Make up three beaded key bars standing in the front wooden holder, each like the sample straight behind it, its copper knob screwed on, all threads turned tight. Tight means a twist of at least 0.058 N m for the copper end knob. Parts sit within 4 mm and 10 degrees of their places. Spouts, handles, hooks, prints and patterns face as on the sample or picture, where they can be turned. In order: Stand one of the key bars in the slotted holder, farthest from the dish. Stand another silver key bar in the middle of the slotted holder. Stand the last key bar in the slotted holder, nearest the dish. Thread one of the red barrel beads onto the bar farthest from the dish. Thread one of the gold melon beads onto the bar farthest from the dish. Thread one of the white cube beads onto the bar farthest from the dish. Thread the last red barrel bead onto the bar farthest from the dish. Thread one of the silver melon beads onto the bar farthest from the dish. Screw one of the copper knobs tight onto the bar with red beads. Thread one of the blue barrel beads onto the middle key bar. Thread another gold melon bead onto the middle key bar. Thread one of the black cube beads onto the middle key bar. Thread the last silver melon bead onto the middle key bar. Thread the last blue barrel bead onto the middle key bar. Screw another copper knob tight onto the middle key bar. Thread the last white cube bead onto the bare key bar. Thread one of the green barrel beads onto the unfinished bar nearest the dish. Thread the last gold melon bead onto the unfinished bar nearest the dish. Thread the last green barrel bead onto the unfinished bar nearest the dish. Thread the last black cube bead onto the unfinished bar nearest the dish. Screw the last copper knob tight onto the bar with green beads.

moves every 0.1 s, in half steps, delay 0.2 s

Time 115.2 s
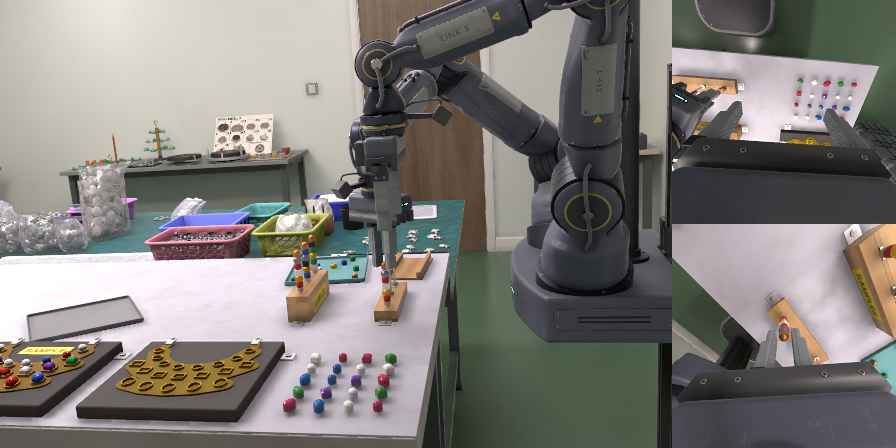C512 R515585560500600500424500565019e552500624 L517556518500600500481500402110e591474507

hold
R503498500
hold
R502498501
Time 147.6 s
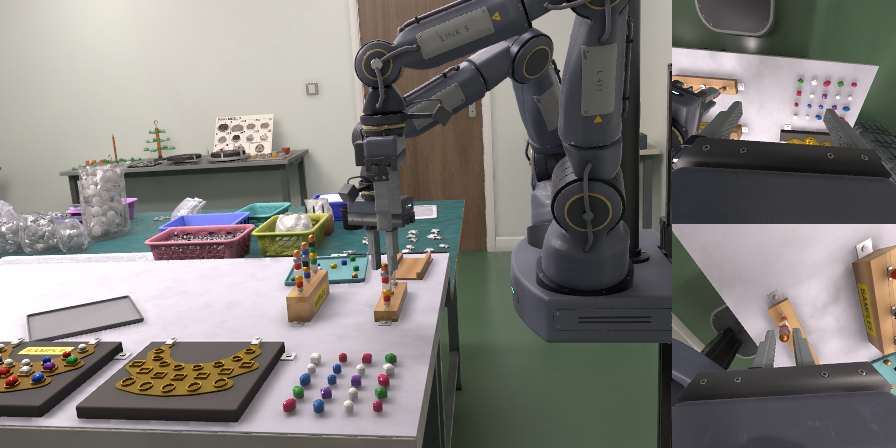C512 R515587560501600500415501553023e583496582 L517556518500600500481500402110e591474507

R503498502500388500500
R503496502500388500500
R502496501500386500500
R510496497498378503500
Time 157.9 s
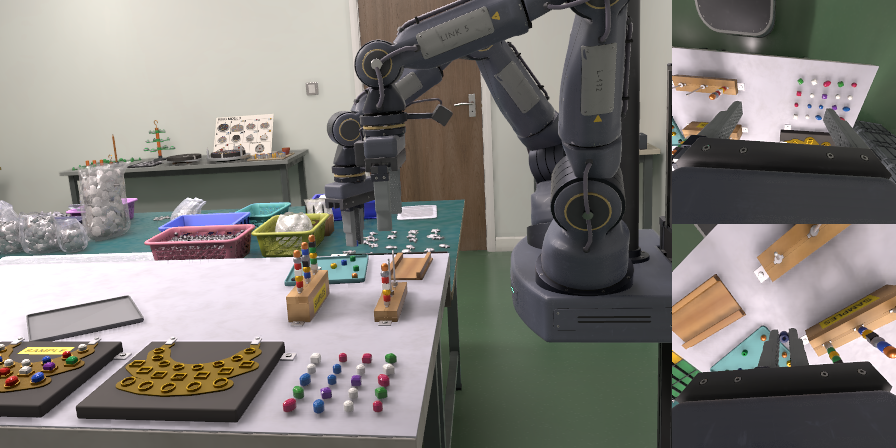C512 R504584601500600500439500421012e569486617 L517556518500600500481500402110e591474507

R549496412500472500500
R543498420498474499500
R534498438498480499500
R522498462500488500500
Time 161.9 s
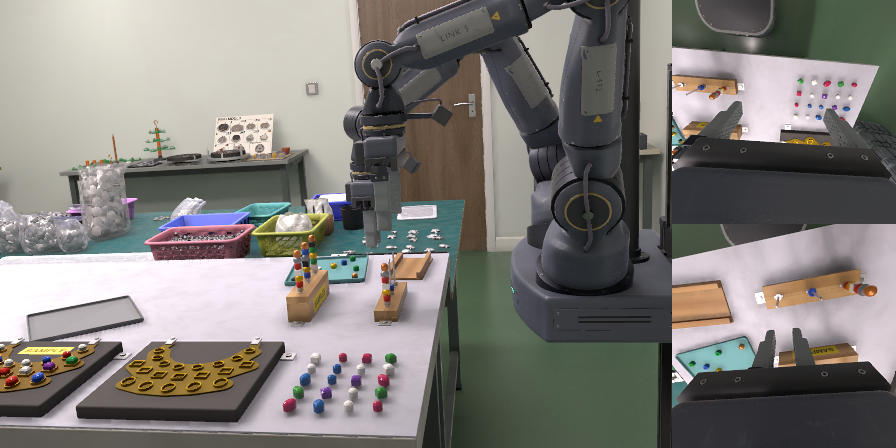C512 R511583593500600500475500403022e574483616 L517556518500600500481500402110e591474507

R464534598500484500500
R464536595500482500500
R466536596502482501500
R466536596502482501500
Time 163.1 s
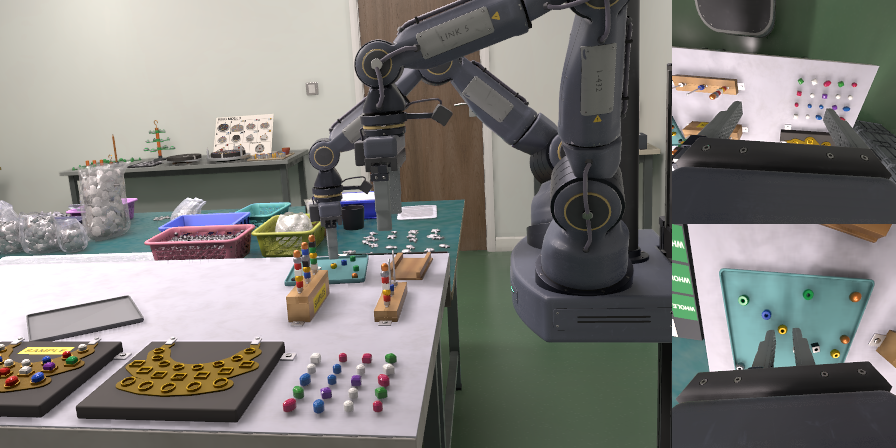C512 R489601645500600500508500400022e554498643 L517556518500600500481500402110e592474507

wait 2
R503504500
R503510500
R502518501
R502524501
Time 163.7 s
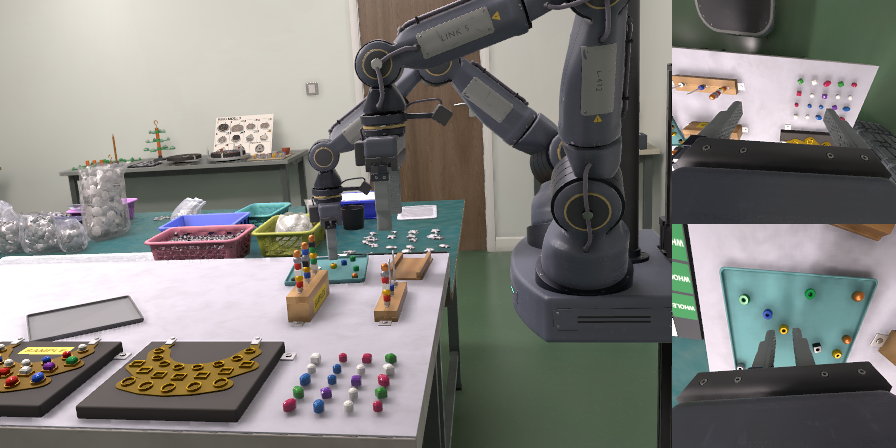C512 R489602645500600500508500400022e554498644 L517556518500600500481500402110e591474507

R502522501
R503514500
R503506500
hold
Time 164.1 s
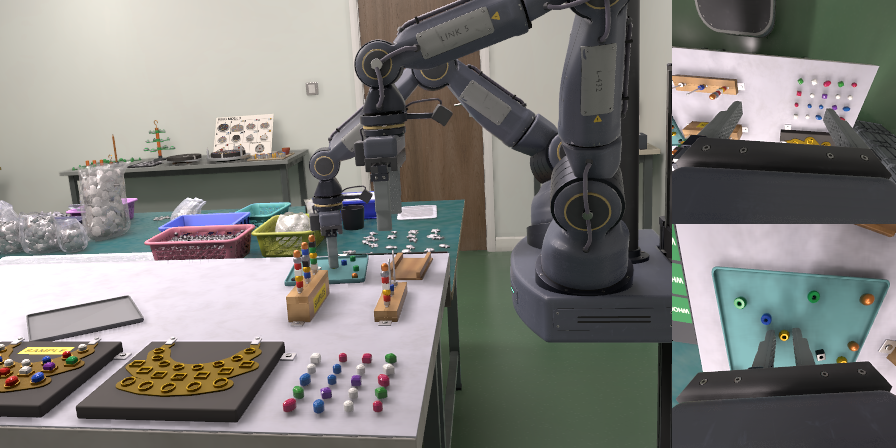C512 R489607645500600500508500400022e552500644 L517556518500600500481500402110e591474507

R502498501
R502498501500500500478
hold
hold
hold
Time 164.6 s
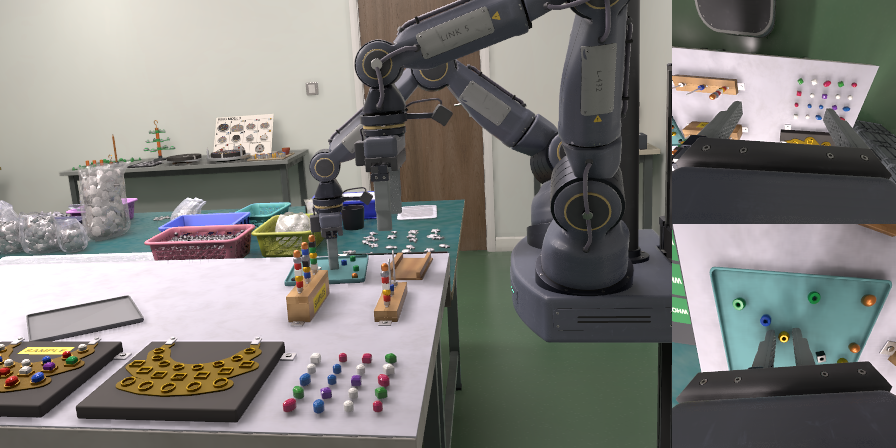C512 R489607645500600500508500400022e552501644 L517556518500600500481500402110e591474507

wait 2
R502496501
R502482501
R502468497
R509460484500498500500
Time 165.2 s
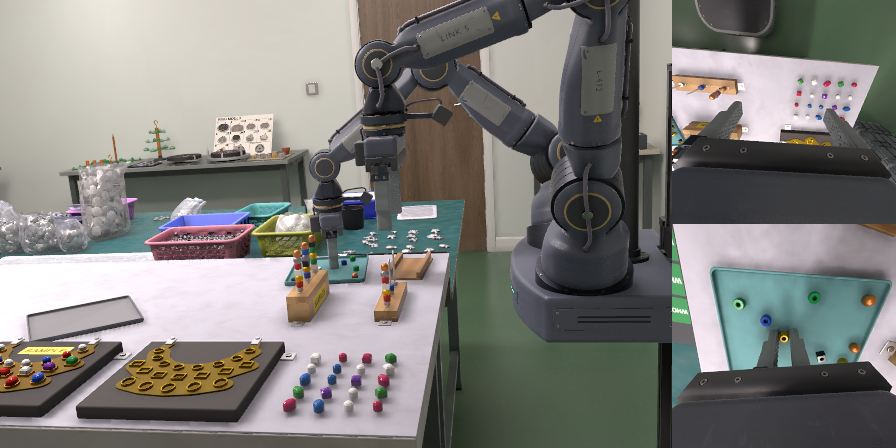C512 R489607645500600500508500400014e552501644 L517556518500600500481500402110e591474507

R516458467500496500500
R525460441500496500500
R534462418500494500500
R541464406500492500500
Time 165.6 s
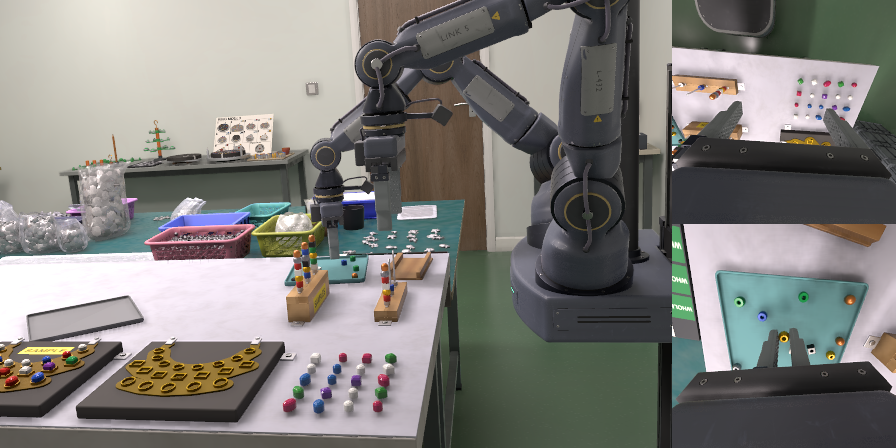C512 R491600642500600500509500400014e555496642 L517556518500600500481500402110e591474507

R541462402500492500500
R541462402498494499500
R542464404498494499500
R542464404500494500500
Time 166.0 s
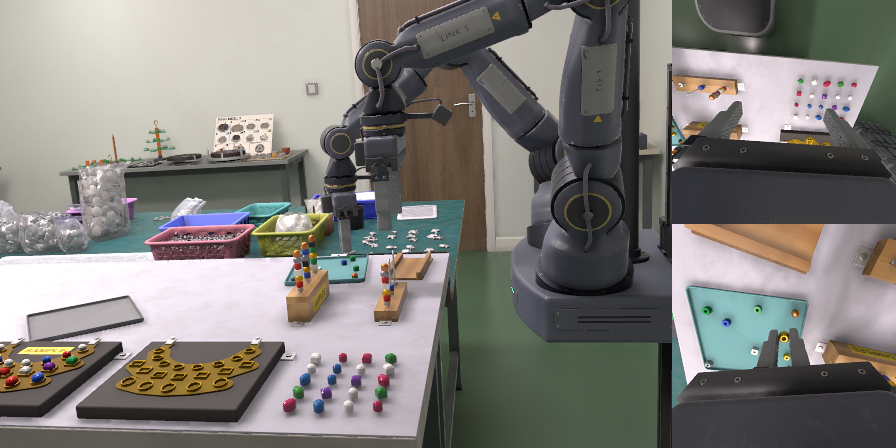C512 R498592622500600500514500401014e562489634 L517556518500600500481500402110e591474507

R541466402500492500500e529484452
R541474402500492500500
R541482402500492500500
R541490402498494499500
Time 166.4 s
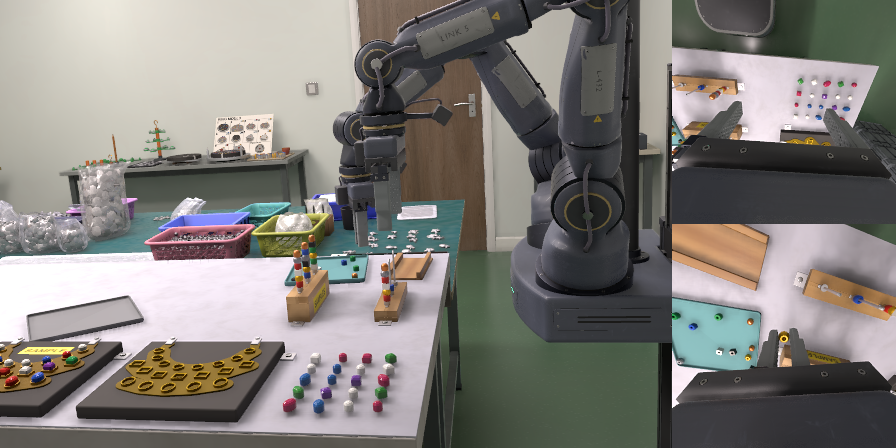C512 R507584601500600500519500402014e569484625 L517556518500600500481500402110e591474507

R537496411498494499500
R530498431
R520500458500496500500
R511498481
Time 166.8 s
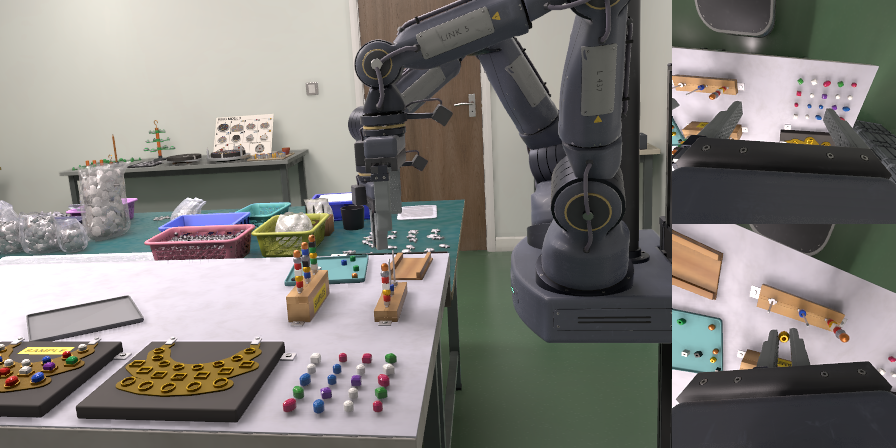C512 R516582581500600500524500403014e573484616 L517556518500600500481500402110e591474507

hold
R502498501
hold
R502500501
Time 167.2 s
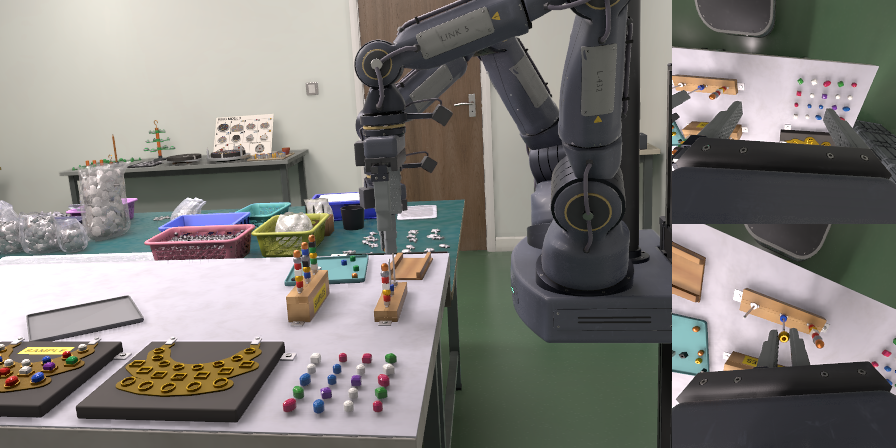C512 R518582575501600500526500403014e574484613 L517556518500600500481500402110e591474507

R502504501
R500508503
R502512504
R503516502
R503524502
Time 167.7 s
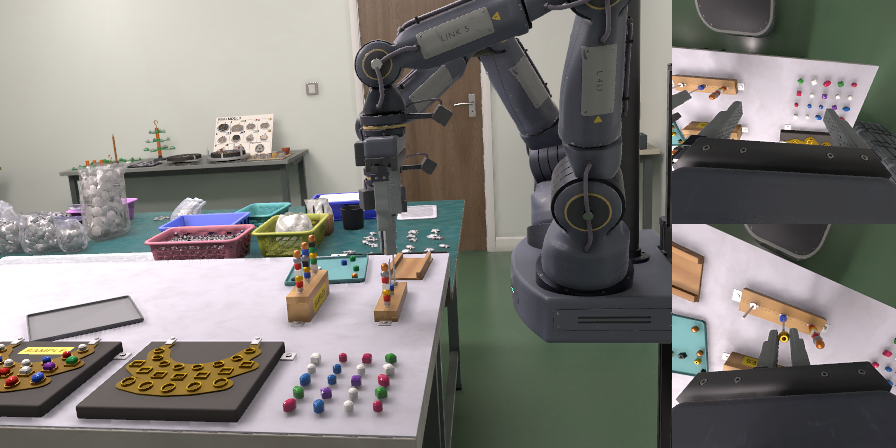C512 R518583575501600500526500403014e573485613 L517556518500600500481500402110e591474507

R502532501
R502542501499500502500
R502550501
R502542501
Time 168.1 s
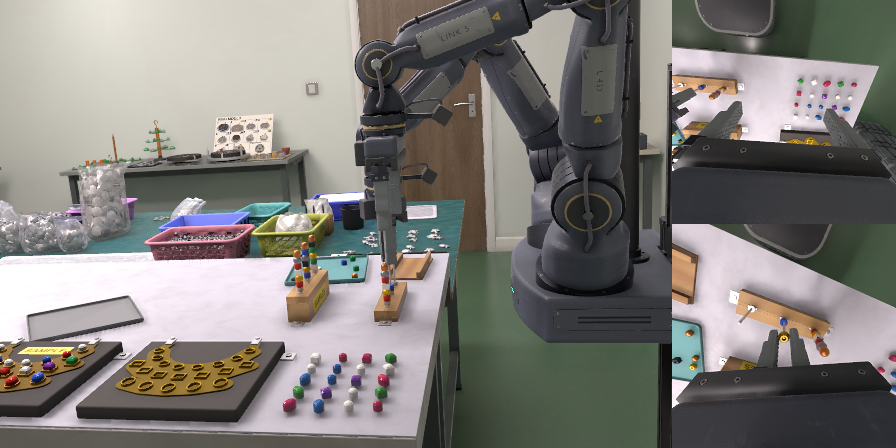C512 R518589575501600500526500403014e572486611 L517556518500600500481500402110e591474507

R504528501
hold
R502502501
hold
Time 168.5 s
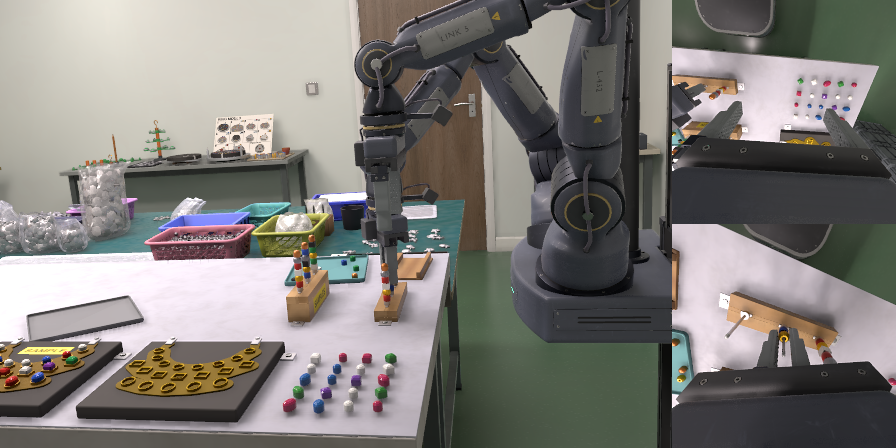C512 R518597575500600500526500403014e568489609 L517556518500600500481500402110e591474507

hold
hold
R503498502500500500510
R503498502500500500508
hold
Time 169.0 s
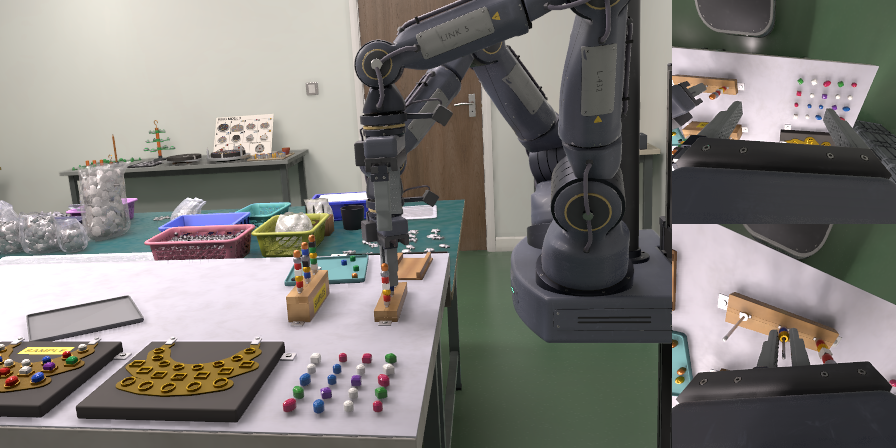C512 R518598575500600500526500403014e568490609 L517556518500600500481500402110e591474507

hold
hold
R502488501
R502472501
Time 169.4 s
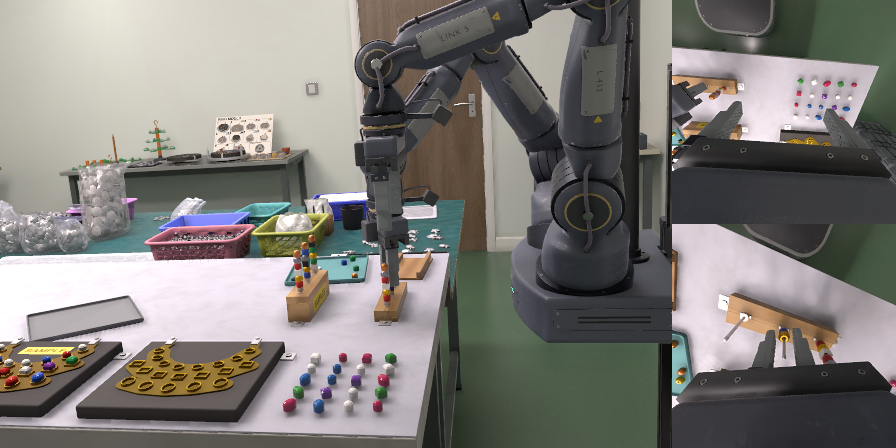C512 R518598575500600500526500403022e568489609 L517556518500600500481500402110e591474507

R499450504
R496428509
R485430528
R469448554500500500497
